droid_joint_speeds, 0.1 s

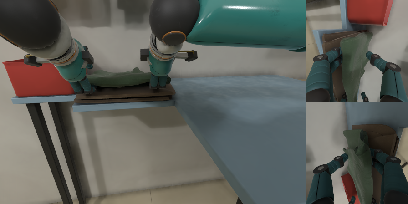R joints 85 47 -66 116 11 -88 -94, 618 -84 860, 86 -2 -50, -50 1 -86, 42, tips 0 -30 145, 12 29 146, -12 29 146. L joints 132 48 -126 118 -158 68 132, 616 108 856, 87 -2 -50, 50 -1 87, 42, tips 0 30 145, 12 -29 146, -12 -29 147. Torso joints 385. Base. Head -8 23. Camera 187 -14 945, 91 -14 -39, -15 -99 0

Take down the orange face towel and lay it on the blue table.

[0.00, -0.01, 0.00, 0.03, -0.01, -0.03, 0.01, 0.67, 0.000, 0.000, 0.000, 0.000, 0.000, 0.000, 0.000, 0.000, 0.000, 0.00, 0.01, 0.00, 0.04, -0.01, 0.03, 0.01, 0.67, 0.000, 0.000, 0.000, 0.000, 0.000, 0.000, 0.000, 0.000, 0.000, 0.000, 0.000, 0.000, 0.00, 0.00, 0.00]
